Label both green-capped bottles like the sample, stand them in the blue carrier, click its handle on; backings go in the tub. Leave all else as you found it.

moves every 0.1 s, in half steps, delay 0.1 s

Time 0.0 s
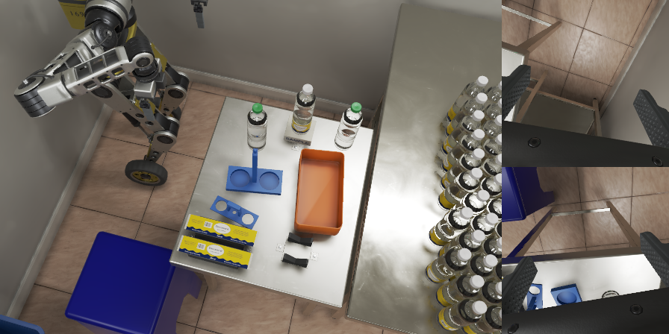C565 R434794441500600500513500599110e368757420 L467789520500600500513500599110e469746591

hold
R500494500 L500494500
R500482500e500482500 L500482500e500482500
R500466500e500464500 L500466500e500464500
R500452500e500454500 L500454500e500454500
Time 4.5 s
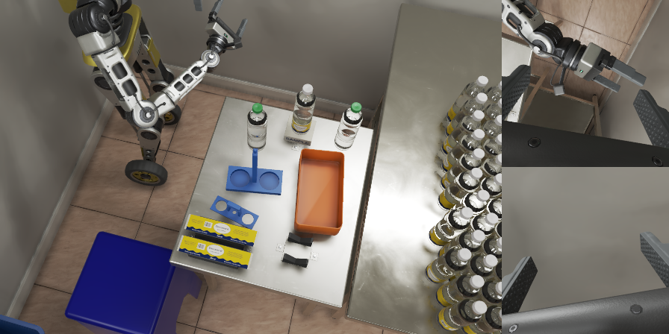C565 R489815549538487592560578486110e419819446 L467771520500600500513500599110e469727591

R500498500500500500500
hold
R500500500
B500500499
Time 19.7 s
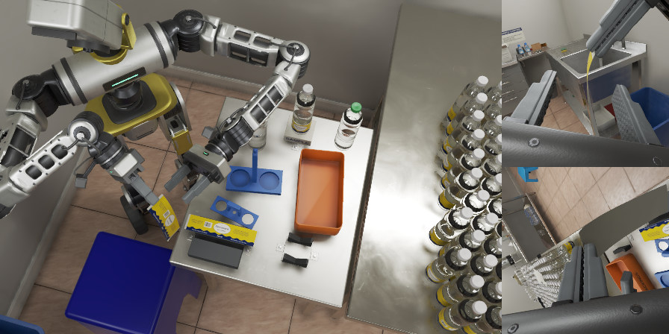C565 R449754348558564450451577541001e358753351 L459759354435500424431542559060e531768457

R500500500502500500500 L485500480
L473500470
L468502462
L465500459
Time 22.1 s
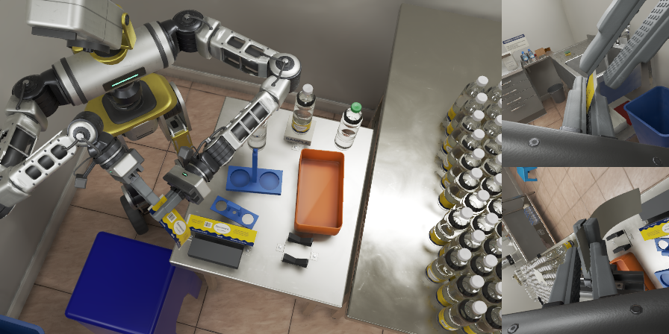C565 R449754348558564450451576542016e358753351 L448759340435500424436554555002e525762441

R505500503e502490502 L505496495471500466500
R507500509 L503498495478500475500
R512500514 L502498498488500486500
R515500518
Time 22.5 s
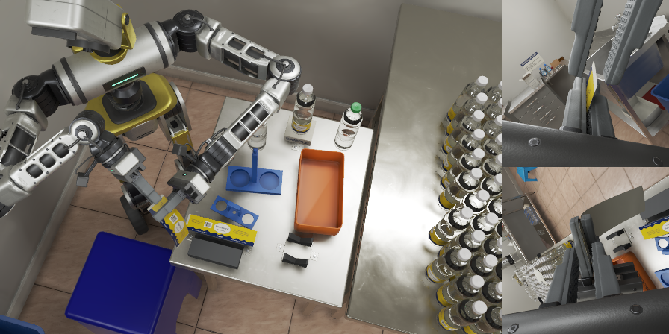C565 R450754350558565450451576542016e359751351 L448758340435500424451577542002e524764441

R515500516
R510500511500500500484
R505500505
hold
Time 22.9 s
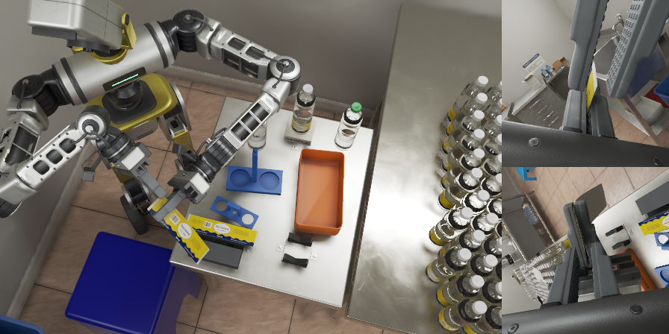C565 R452754352558565450451576542001e362751351 L448758340435500424451577541002e524764441

hold
hold
hold
hold
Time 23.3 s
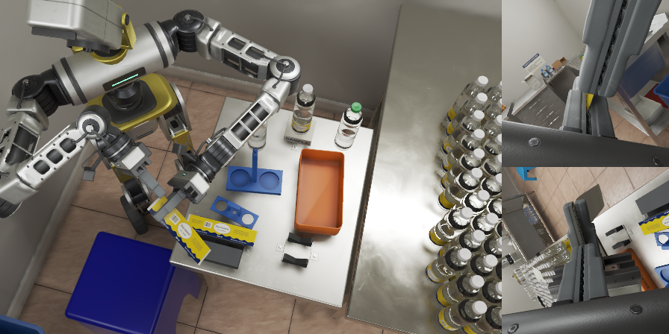C565 R452754352558565450451576542001e362751351 L448758340435500424451577542002e524764441

hold
hold
hold
hold
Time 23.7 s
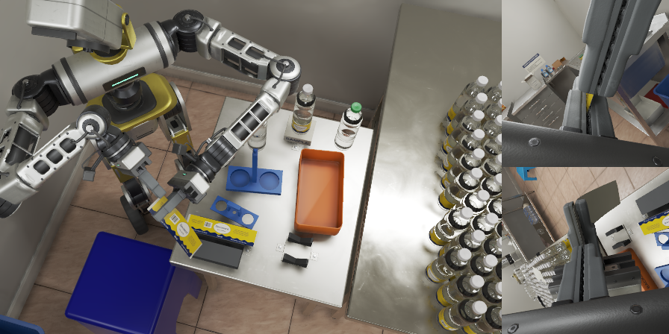C565 R452754352558565450451576542001e362751351 L448758340435500424451577542002e524764441

R503496495527514506500
R507494491554528512500
R508496487569536514500
R504500487565534514500e536470511
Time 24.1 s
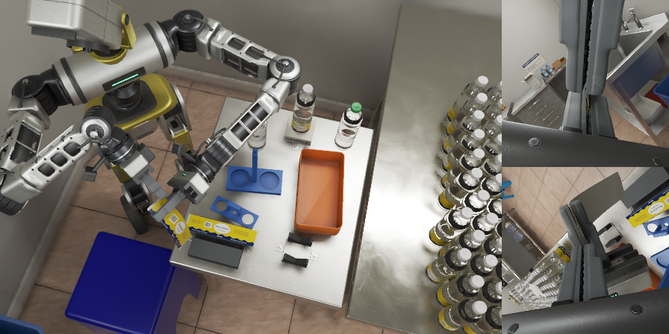C565 R454753351546582466456554572001e370747352 L449759340435500424451577542002e524764441

R500502490523512505500e501476506
R497502494471486494500 L498498502
R496502501429466485500
R499502504408454480500
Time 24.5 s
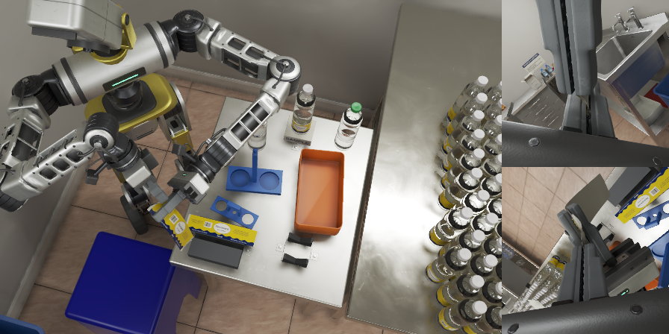C565 R454754350550577460454563563001e366746352 L448759340435500424451577542002e524764441

R495502509398448479500e418554492
R494504511396446479500
R491510507398448479500
R488514504402448479500
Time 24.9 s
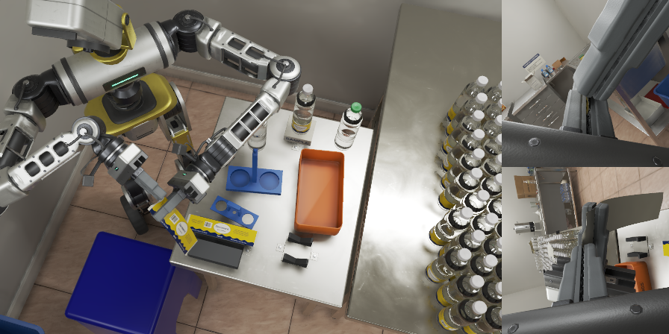C565 R453755351578527444458589484001e346759352 L448758340435500424451577542002e524764441

R492512499408452482500
R495508497412456483500
R499504496421460484500
R499504496433466486500
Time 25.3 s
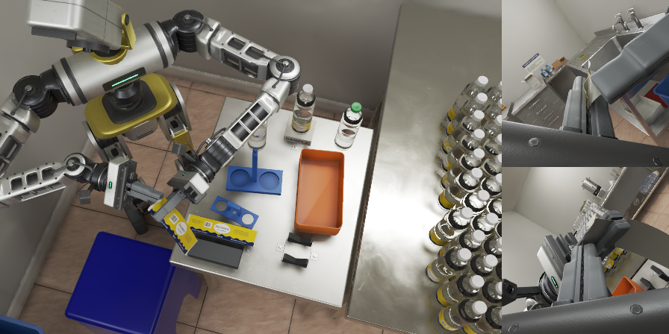C565 R452757351595486471485562423001e329774359 L449758339436500423451577541002e524764441

R499500496440470489500
R501500496444472488500
R499500496460482492500
R499500496 L496506503502502500500
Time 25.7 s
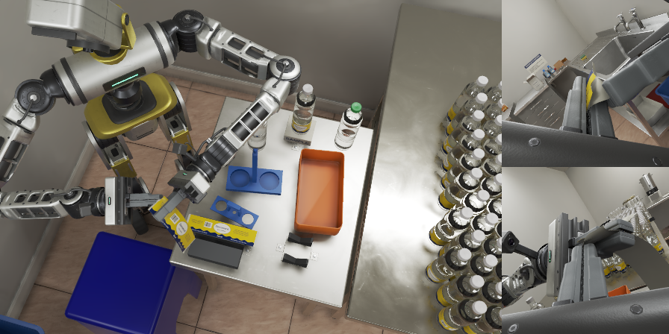C565 R451758351596473498506529404001e330792364 L449758339436500423451577541002e525764441

R500494498495500497500
hold
L498504500
hold
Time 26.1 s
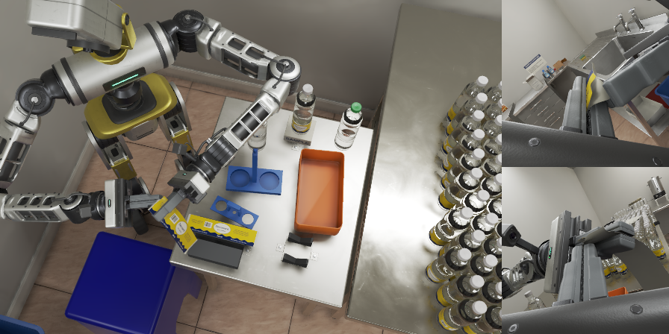C565 R451758351596473498506527404001e330794365 L449758339436499424451577541002e524765441

hold
hold
hold
hold
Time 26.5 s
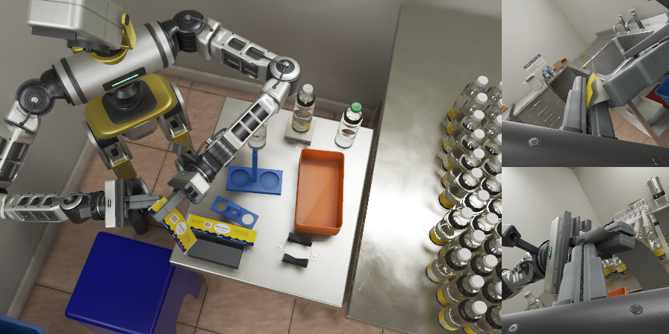C565 R451758351596472498506528404001e330793365 L449758339436499424451577541002e524765441

hold
hold
hold
hold
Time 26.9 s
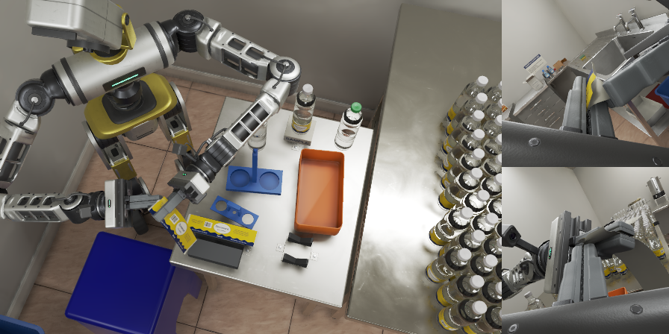C565 R451758351596472498506528404001e330793365 L449758339436499424451577541002e524765441

L500500500500500500500
hold
hold
hold
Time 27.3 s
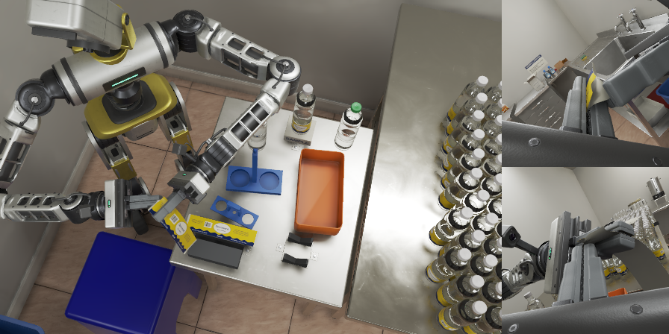C565 R451758351596472498506528404001e330793365 L449758339436499423451577540002e524764441

L500502502502500500528
hold
hold
hold
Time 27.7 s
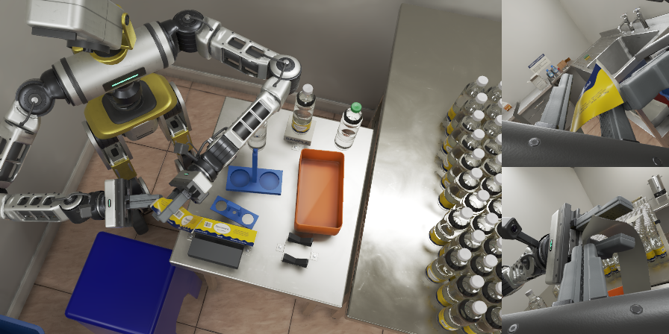C565 R451759352596473499507528404001e330794365 L450756339437498423450577539027e525764441

hold
R505490491
hold
hold
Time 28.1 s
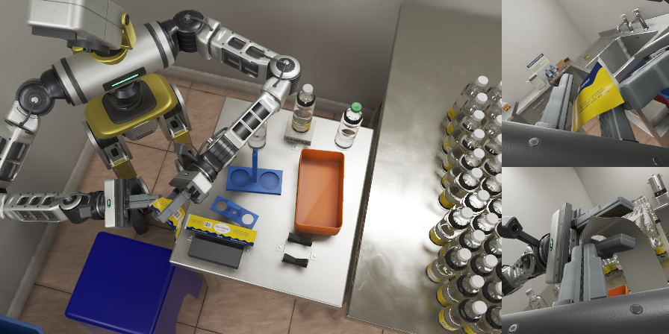C565 R451759351596473499507527404001e330794365 L450756339437499423450577540027e525764441

hold
hold
hold
L487514506502504498473
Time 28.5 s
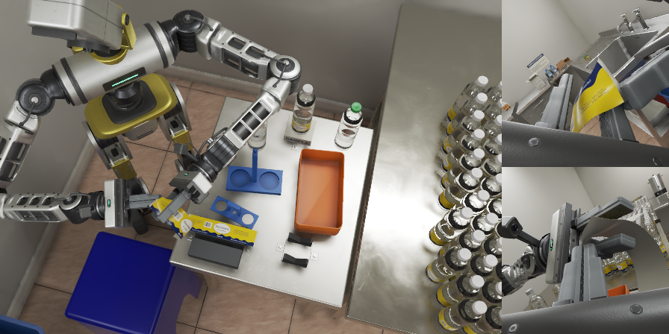C565 R451759351596473499507527404001e330794365 L450756339437499423450577540027e525764441

hold
hold
hold
hold
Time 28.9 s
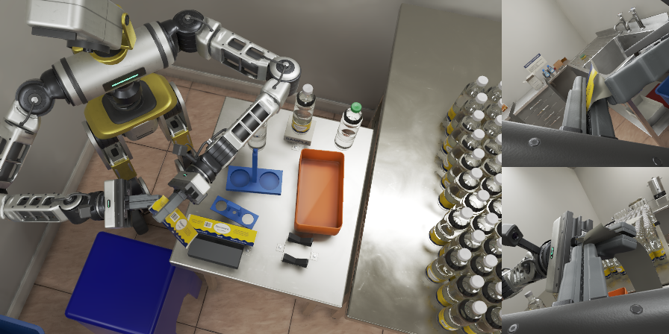C565 R451757351596472499507527404001e330794365 L449758339436500423451577541002e524765441

L496500503
hold
hold
hold
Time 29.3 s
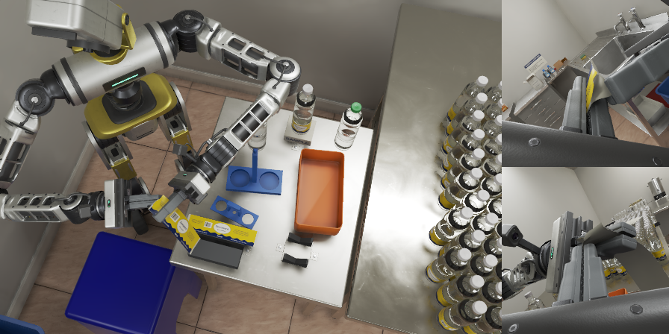C565 R451757351596472499507527404001e330794365 L449758339436500423451577541002e524765441

hold
hold
R500500498500500500511
R498500500
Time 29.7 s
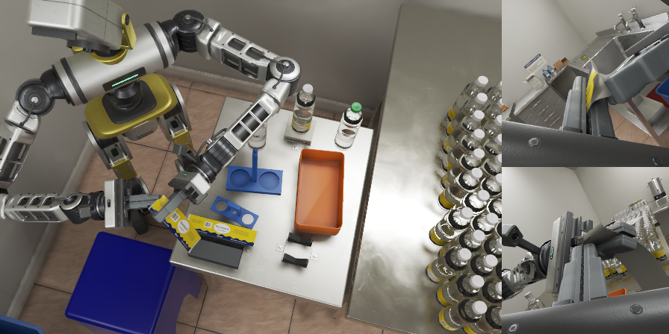C565 R451757352596472500507527404011e330794365 L449758339436500423451577541002e524765441

R495502495
R490504498
R483506496
R478508499
